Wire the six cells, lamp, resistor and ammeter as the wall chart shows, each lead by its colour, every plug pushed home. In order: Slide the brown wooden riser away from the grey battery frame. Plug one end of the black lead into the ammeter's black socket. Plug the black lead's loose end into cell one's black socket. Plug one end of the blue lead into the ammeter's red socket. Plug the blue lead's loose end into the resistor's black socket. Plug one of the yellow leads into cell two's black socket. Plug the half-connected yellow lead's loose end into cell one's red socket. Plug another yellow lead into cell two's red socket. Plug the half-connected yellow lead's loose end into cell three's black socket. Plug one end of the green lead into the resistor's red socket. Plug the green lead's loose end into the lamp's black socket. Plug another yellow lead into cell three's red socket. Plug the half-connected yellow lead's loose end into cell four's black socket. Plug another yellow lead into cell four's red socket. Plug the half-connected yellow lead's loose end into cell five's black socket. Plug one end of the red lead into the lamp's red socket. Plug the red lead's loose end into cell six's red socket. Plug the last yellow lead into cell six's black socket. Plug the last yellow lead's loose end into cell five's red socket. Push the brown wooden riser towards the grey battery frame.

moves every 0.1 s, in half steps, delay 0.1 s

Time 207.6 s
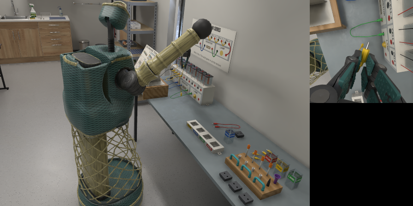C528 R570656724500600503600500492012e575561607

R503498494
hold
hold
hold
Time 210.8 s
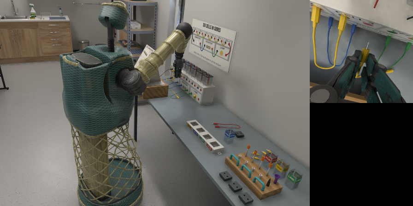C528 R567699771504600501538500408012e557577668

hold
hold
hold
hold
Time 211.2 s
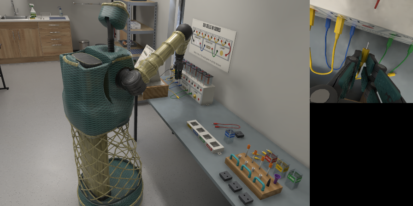C528 R568702772504600502538500408012e557578669

R505502510
R511504518
R515504519
R516502515
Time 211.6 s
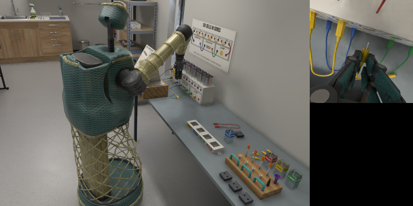C528 R569702773504600502538500408012e558580671

R513500509
R512500505
R513498506
R514498505
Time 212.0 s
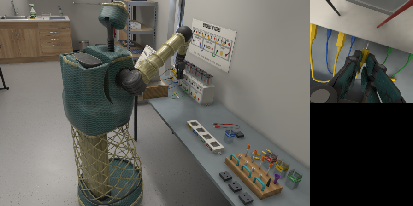C528 R572702776504600502538500408012e558583672

R516500506
R520498508e511514499
R522498509e511514499
R524500509e507510501
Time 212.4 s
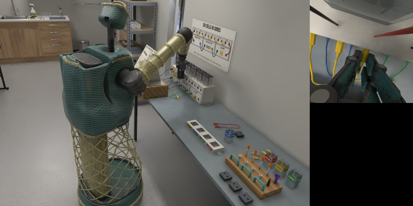C528 R574702777503600501538500408012e560585672

R523500510e503506503
R516500506
R507500504
R503500503
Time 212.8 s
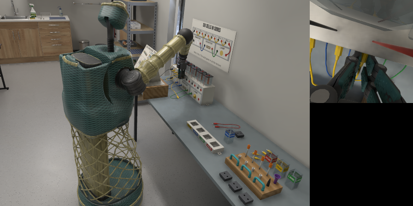C528 R576702778503600501538499408012e561587673

R501500501501502499500
hold
hold
hold
R501500499501500499516
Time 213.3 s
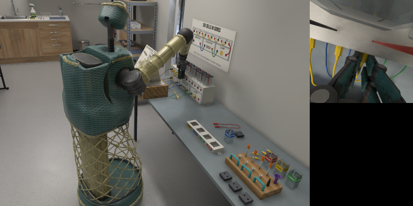C528 R576702777503600501538500407012e561586672

hold
hold
R497498500
R497496500
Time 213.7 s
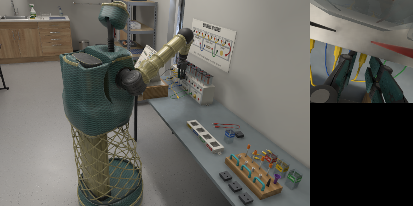C528 R576703777503600502538500408028e561586672

R493480496500502500500
R488464492500506500504
R488462481500514500500
R489472471500522500500
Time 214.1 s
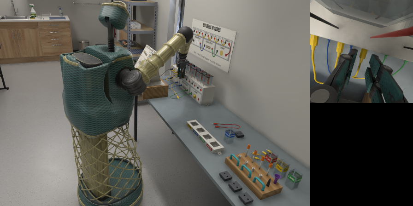C528 R575699776504600502536500407028e559582671

R489488455499536501500
R490496442499548501500e482454475
R487498434499556501500e478452474
R487498431499558501500e473450476
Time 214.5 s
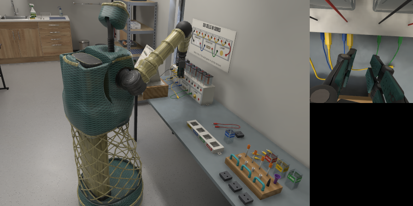C528 R572695767504600501510500401032e555572666

R487500431497560500500e469450480
R487504434497560500500e467454483
R487510437499560501500e464460489
R487512440500560500500e463466493
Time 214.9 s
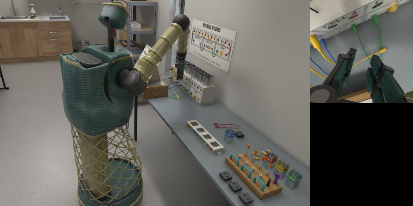C528 R570695752504600499465500406032e549561661

R489518444500562500500
R491528451499562501500
R492544461497562500500
R496556472497560500500
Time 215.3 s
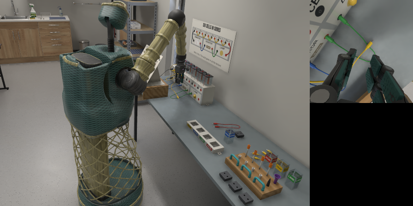C528 R568700739502600498426501433032e541555661

R496564480499554501500e489524539
R498566485500544500500e496532537
R498560490500530500500e499532534
R498548496500514500500e503528527
